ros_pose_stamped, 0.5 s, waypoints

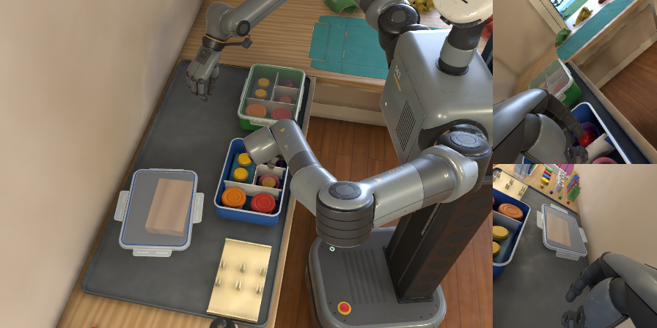R 582 -272 143, 0 0 -100, 66 75 0, 4, tips 17 32 124, 25 60 125, 6 44 75, -13 40 67. L 410 -59 83, 0 -7 -100, 30 95 -6, 12, tips 17 -32 124, 25 -62 125, 6 -61 125, -13 -41 66. Camera 549 785 1126, -5 -63 -78, -100 7 0
right_pose: {position: {x: 0.5821, y: -0.2719, z: 0.1431}, orientation: {x: 0.356, y: 0.935, z: -0.001, w: 0.000}}
right_gripper: {position: 0.0035}
right_thumb: {thumb_x: 0.0169, thumb_y: 0.0321, thumb_z: 0.1237}
right_index: {index_x: 0.0247, index_y: 0.0602, index_z: 0.1249}
right_middle: {middle_x: 0.0056, middle_y: 0.0439, middle_z: 0.0749}
right_ring: {ring_x: -0.0131, ring_y: 0.0405, ring_z: 0.0668}
left_pose: {position: {x: 0.4095, y: -0.0594, z: 0.0832}, orientation: {x: 0.151, y: 0.988, z: -0.033, w: 0.006}}
left_gripper: {position: 0.0125}
left_thumb: {thumb_x: 0.0168, thumb_y: -0.0323, thumb_z: 0.1238}
left_index: {index_x: 0.0248, index_y: -0.0616, index_z: 0.1248}
left_middle: {middle_x: 0.0056, middle_y: -0.0611, middle_z: 0.1249}
left_ring: {ring_x: -0.0131, ring_y: -0.0406, ring_z: 0.0665}

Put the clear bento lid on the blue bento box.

right_pose: {position: {x: 0.5824, y: -0.2720, z: 0.2332}, orientation: {x: 0.356, y: 0.935, z: -0.001, w: 0.000}}
right_gripper: {position: 0.0033}
right_thumb: {thumb_x: 0.0165, thumb_y: 0.0317, thumb_z: 0.1237}
right_index: {index_x: 0.0246, index_y: 0.0601, index_z: 0.1249}
right_middle: {middle_x: 0.0056, middle_y: 0.0440, middle_z: 0.0744}
right_ring: {ring_x: -0.0131, ring_y: 0.0405, ring_z: 0.0669}
left_pose: {position: {x: 0.4094, y: -0.0595, z: 0.1815}, orientation: {x: 0.151, y: 0.988, z: -0.033, w: 0.005}}
left_gripper: {position: 0.0136}
left_thumb: {thumb_x: 0.0169, thumb_y: -0.0316, thumb_z: 0.1238}
left_index: {index_x: 0.0253, index_y: -0.0618, index_z: 0.1248}
left_middle: {middle_x: 0.0056, middle_y: -0.0610, middle_z: 0.1249}
left_ring: {ring_x: -0.0134, ring_y: -0.0407, ring_z: 0.0660}
